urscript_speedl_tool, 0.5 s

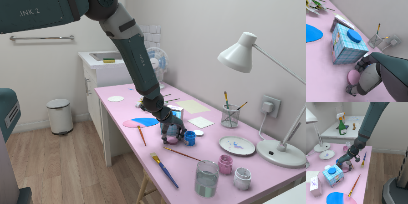R 86 454 742, -2 100 5, 84 -1 54, 55, tips 15 12 124, 21 82 125, 4 82 125. Camera 470, 0 36 93, 100 -1 0

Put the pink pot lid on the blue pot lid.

speedl(in_tool([0.000, 0.000, 0.000, 0.00, 0.00, 0.00]), a=5)
rq_move(152)
set_thumb([0.000, 0.009, 0.000])
set_index([0.000, -0.014, 0.000])
set_middle([0.000, -0.014, 0.000])
